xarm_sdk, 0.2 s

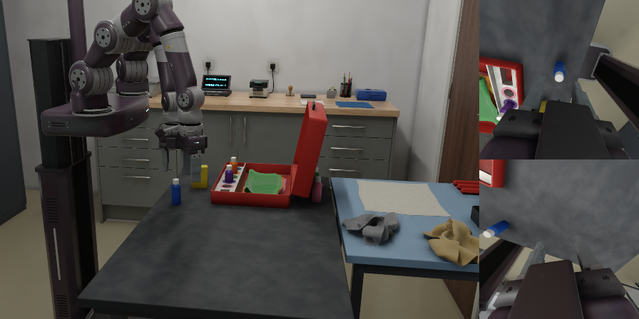R 394 -306 170, -1 1 -100, 56 -83 -1, 61. L 302 -124 129, 1 0 -100, -100 2 -1, 54. Base. Camera 668 -1562 586, -10 96 -28, 99 11 1
right.set_servo_cartesian([394.2, -305.6, 170.0, -179.5, 0.1, 33.9])
right.set_gripper_position(551)
left.set_servo_cartesian([302.4, -124.2, 129.0, -179.6, -0.3, -90.9])
left.set_gripper_position(490)
base.move(0.0, 0.0, 0.0)

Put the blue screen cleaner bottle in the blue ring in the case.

left.set_servo_cartesian([302.0, -124.6, 113.2, -179.5, -0.3, -90.9])
base.move(0.0, 0.1, 0.0)
